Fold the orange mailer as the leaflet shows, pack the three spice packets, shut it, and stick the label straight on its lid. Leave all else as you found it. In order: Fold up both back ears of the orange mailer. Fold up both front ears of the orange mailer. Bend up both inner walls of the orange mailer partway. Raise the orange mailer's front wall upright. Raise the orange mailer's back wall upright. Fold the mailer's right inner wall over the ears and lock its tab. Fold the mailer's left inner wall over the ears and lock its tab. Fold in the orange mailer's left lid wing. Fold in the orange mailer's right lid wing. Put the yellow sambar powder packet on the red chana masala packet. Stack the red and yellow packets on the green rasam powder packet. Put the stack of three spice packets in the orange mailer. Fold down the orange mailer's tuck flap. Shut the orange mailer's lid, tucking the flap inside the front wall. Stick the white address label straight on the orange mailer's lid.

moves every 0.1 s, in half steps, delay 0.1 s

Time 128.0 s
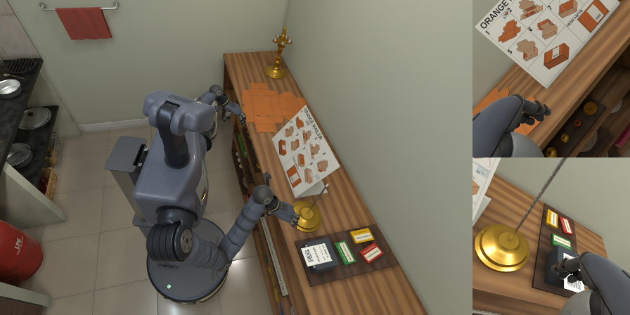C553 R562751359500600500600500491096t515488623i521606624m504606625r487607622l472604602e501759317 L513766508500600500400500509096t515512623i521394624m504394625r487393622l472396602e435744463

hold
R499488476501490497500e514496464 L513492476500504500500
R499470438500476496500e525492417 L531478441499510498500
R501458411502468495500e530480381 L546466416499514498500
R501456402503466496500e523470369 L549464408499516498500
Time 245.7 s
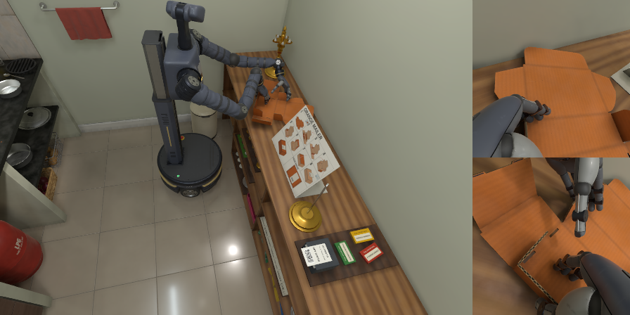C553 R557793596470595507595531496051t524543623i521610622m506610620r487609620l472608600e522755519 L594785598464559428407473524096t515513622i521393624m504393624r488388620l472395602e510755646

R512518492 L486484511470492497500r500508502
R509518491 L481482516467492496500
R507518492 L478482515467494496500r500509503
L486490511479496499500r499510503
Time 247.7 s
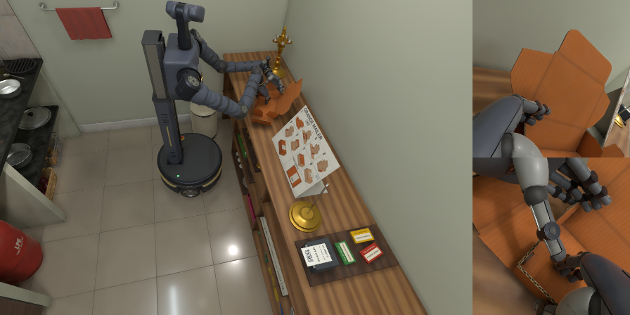C553 R557793596469595506595531496052t524542623i521610622m506608621r488607620l472608600e522754519 L577776604475522406403498525096t515513622i521393624m504393624r489396622l472395602e488773651

L469522506499500494500r495505502
R507518492 L484518503r495503501
Lr494502500
L502512499500500504500r495500500
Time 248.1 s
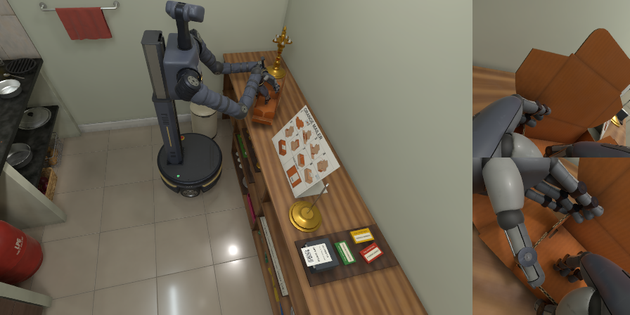C553 R557793596469595506595531496052t524542623i521610622m506608621r488607620l472608600e522754519 L573777605476523406403502525096t515513622i521393624m504393624r488397622l472395602e484776652

Lr495499500
Lr495499500
L504512500r495499500
Lr495499500
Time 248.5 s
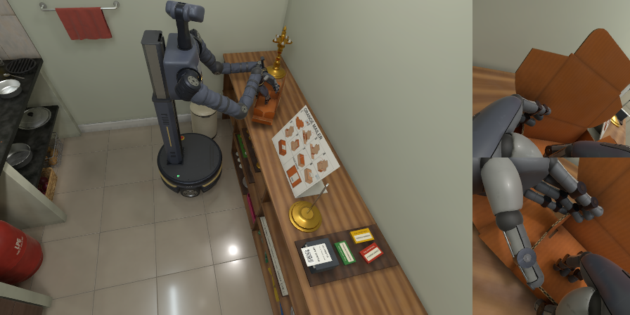C553 R557793596469595506595531496052t524542623i521610622m506608621r488607620l472608600e522754519 L573777605476523406403502525096t515513622i521393624m504393624r488395622l472395602e483776652

Lr495499500
hold
Lr494500500
hold
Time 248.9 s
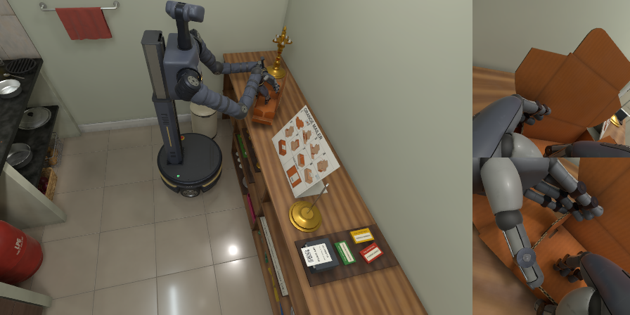C553 R557793596469595506595531496052t524542623i521610622m506608621r488607620l472608600e522754519 L573777605476523406403502525096t515513622i521393624m504393624r488393622l472394601e483776652

Lr494500499
hold
hold
hold
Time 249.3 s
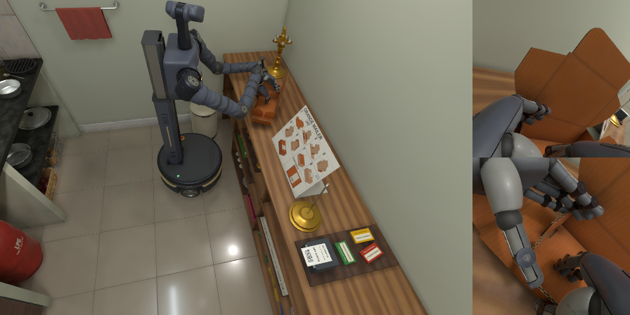C553 R557793596469595506595531496052t524542623i521610622m506608621r488607620l472608600e522754519 L573777605476523406403502525096t515513622i521393624m504393624r487392620l472394601e483776652

hold
Lr495500501
hold
Ll501501501
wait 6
Lr495502500l500501501
hold
hold
hold
hold
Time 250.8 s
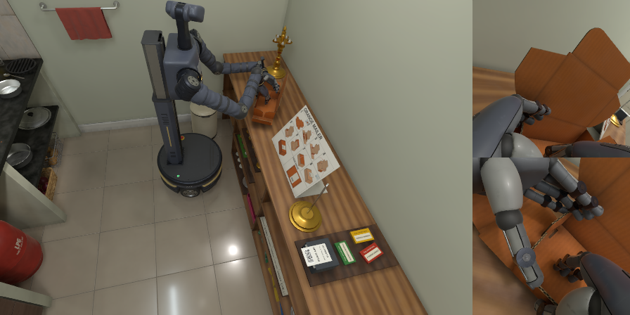C553 R557793596469595506595531496052t524542623i521610622m506608621r488607620l472608600e522754519 L573777605476523406403502525096t515513622i521393624m504393624r488393621l472395602e483776652

hold
Lr494500501
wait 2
Ll500500499
hold
Ll499499499
Ll500499499
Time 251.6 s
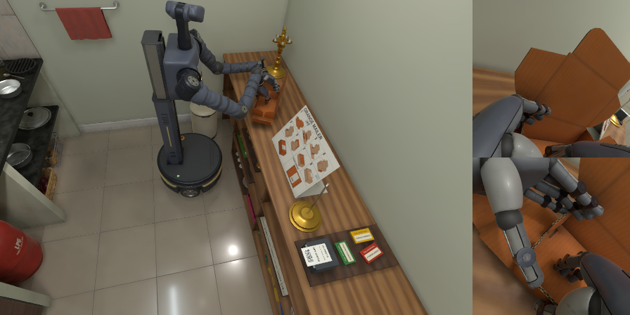C553 R557793596469595506595531496052t524542623i521610622m506608621r488607620l472608600e522754519 L573777605476523406403502525096t515513622i521393624m504393624r487392622l472397603e483776652

Ll500499499
Lr495500500
Lr495500499l499497498
Ll499496497
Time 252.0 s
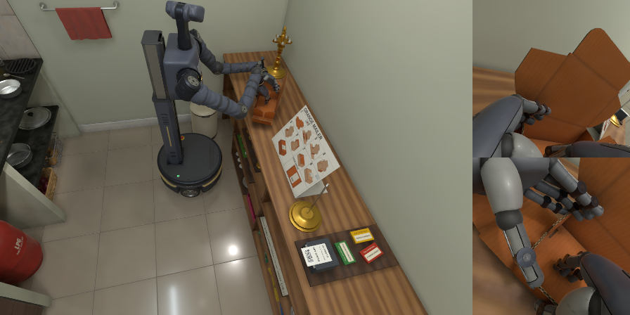C553 R557793596469595506595531496052t524542623i521610622m506608621r488607620l472608600e522754519 L573777605476523406403502525096t515513622i521393624m504393624r487392622l473397603e483776652

Ll499496497
Ll499497497
Ll499496497
Ll499496496
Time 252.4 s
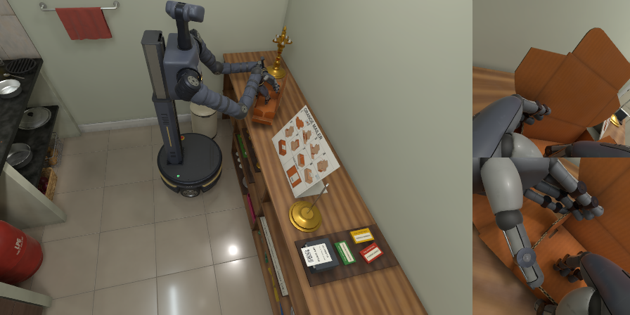C553 R557793596469595506595531496052t524542623i521610622m506608621r488607620l472608600e522754519 L573777605476523406403502525096t515513622i521393624m504393624r487392621l472396602e483776652

Ll499495496
Ll498495496
Ll498495496
Lr495501501l498495496
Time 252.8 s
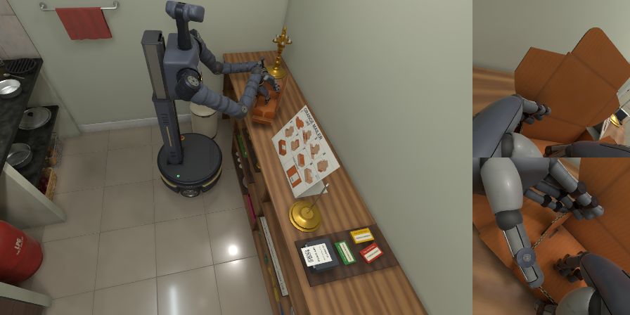C553 R557793596469595506595531496052t524542623i521610622m506608621r488607620l472608600e522754519 L573777605476523406403502525096t515513622i521393624m504393624r487392620l471393600e483776652

Ll500499499
Ll501502501
Lr495502501
L499518498502500495500l500499499
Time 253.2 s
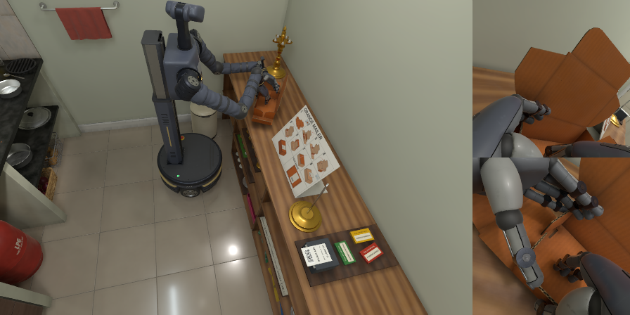C553 R557793596469595506595531496052t524542623i521610622m506608621r488607620l472608600e522754519 L573777605476523406403502525096t515513622i521393624m504393624r487391621l472395602e483776652

L492526497504498480500l499498499
L491526495505498478500
L495524498503498483500
L499522498501500488500
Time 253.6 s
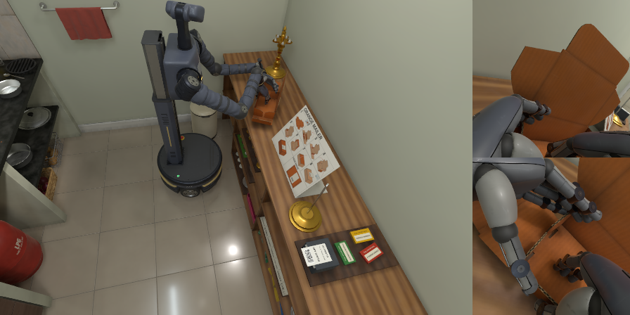C553 R557793596469595506595531496052t524542623i521610622m506608621r488607620l472608600e522754519 L572780605481528406404517524096t515513622i521393624m504393624r487391621l471394601e480779650

L500520500501500488500r496503501l501501500
L500520500499500489500
L502520499500498491500t499500500r497504501
L502518499500498491500l500502501
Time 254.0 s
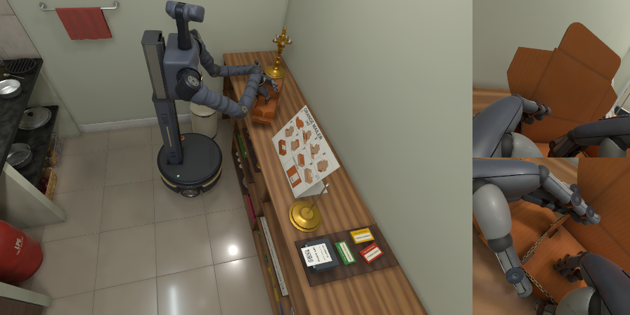C553 R557793596469595506595531496051t524542623i521610622m506608621r488607620l472608600e522754519 L571782605485531406407528524096t516514622i521393624m504393624r486391621l472394601e478780648

L502518499498500492500
L502516499498500496500r498504501
Ll500500501
hold
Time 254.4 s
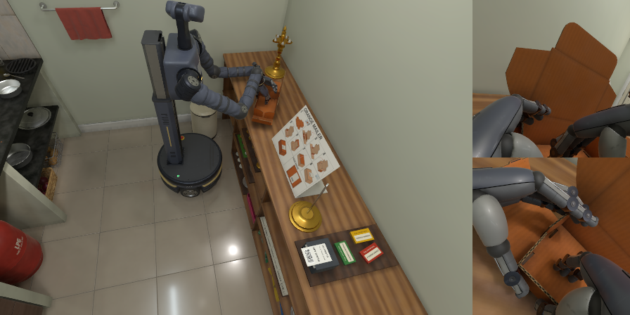C553 R557793596469595506595531496051t524542623i521610622m506608621r488607620l472608600e522754519 L570783605487531406409534523096t515513622i521393624m504393624r486392621l472395602e478781647

Lr498503501l501501501
Ll501500500
L506510499r499503501
L510508497
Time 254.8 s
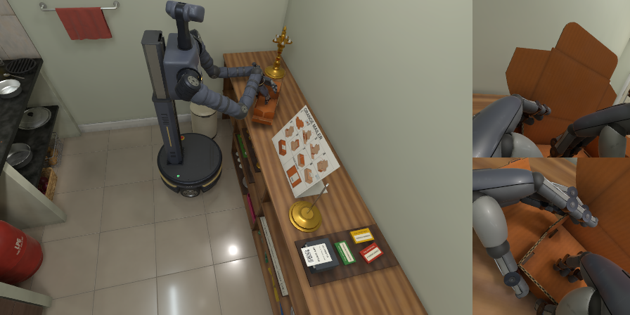C553 R557793596469595506595531496051t524542623i521610622m506608621r488607620l472608600e522754519 L570783605487531406409534523096t515513622i521393624m504393624r487392621l472395602e478781647

Ll499499499
hold
Ll499498499
Lr498502502
